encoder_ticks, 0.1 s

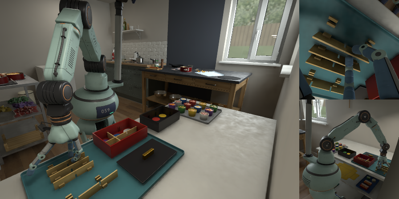R joints 41 42 97 9 35 -139, 374 -352 816, 0 -1 -100, -1 100 -1, 79, tips 0 -111 126, 13 8 146, -13 8 146. Torso joints 263. Base. Camera 882 -470 1194, -64 69 -33, 73 68 0
2513,2524,3148,2151,2449,472,79,0,-111,126,13,8,146,-13,8,146,263,0,0,2048

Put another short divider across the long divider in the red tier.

2513,2526,3148,2152,2446,471,78,0,-112,126,12,7,146,-12,7,146,263,0,0,2048
